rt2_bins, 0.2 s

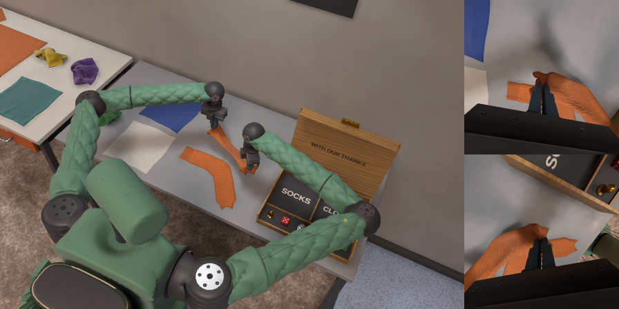R 695 -125 936, 0 1 -100, -83 -56 0, 4. L 839 114 938, 0 0 -100, -3 -100 0, 4. Base. Camera -274 -430 2258, 59 23 -78, 41 -91 4

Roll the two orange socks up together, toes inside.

0 128 128 128 128 128 128 246 128 129 128 128 128 128 246 128 128 128
